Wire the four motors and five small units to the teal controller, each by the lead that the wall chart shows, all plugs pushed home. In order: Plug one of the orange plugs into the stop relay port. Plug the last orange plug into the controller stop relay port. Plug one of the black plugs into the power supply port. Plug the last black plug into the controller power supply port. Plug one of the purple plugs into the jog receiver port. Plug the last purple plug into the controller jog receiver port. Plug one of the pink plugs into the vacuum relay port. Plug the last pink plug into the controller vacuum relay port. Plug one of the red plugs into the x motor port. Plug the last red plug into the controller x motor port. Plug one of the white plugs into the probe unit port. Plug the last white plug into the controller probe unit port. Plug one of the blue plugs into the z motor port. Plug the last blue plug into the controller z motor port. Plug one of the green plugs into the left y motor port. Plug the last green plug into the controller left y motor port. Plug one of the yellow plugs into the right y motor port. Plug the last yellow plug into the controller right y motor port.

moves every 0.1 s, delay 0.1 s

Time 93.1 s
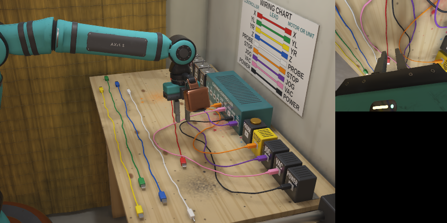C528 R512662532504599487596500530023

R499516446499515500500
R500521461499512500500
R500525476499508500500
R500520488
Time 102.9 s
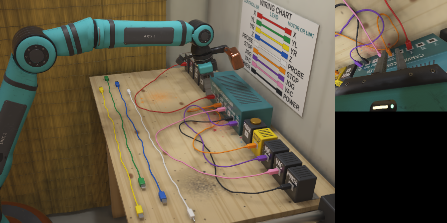C528 R537662587520598501495500600020

R483499418499524494500
R483499419498524494500
R482499419498524494500
R482500419497523494500
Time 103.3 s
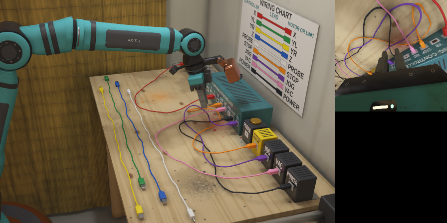C528 R532662560527596495523499597020

R483500418497524495500
R483500418496524495500
R483500419496524495500
R483500419495523495500
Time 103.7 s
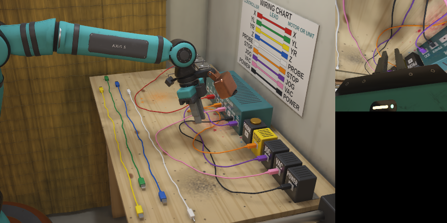C528 R526662533530594485549499587020

R482499419495524495500
R483500419495524496500
R483500419494524496500
R483500420494524497500
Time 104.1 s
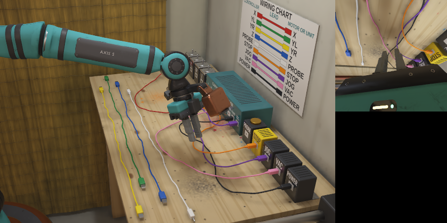C528 R520662506529592472571499571020

R484500420494523497500
R485503423494523497500
R487506428494521498500
R490512438494519498500
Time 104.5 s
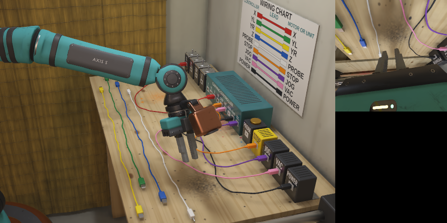C528 R515663479523589460587499549020

R494517448495516499500
R497521460496513499500
R500522472497508500500
R501518483498504500500
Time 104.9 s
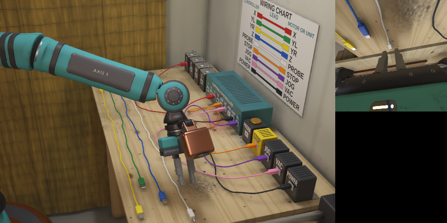C528 R512669459515586451596499529020

hold
R500503498
hold
hold
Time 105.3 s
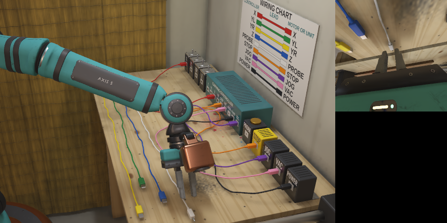C528 R513673456514585450596500527020

hold
hold
R499498502
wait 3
R500509495500498500500
R502518489500497500500
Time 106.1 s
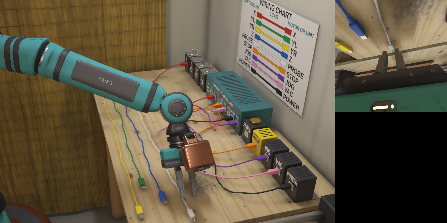C528 R513673456514585450596500527020

R503524485500497500500
R503521487
R501515491
R500509495
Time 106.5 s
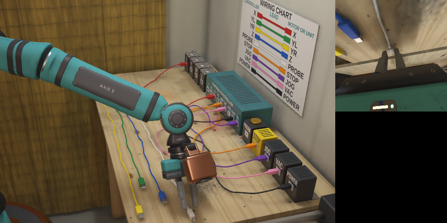C528 R514680452515585450595500530020

hold
R500500499500500500480
hold
hold
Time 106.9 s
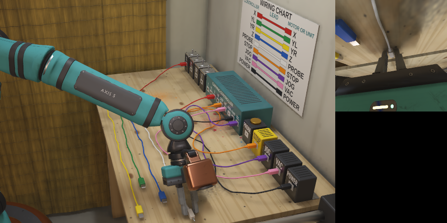C528 R514683450515585450595500530012

hold
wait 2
R497489507500498500500
R496478515500494500500
R499468529500486499500
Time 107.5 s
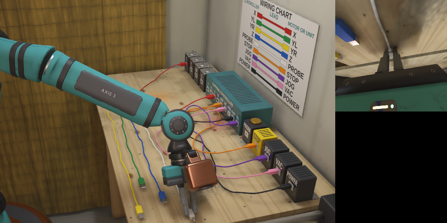C528 R514683450515586451595500530012

R504466540500479499500
R513471552500472499500
R521477560500468500500
R528484566500465500500
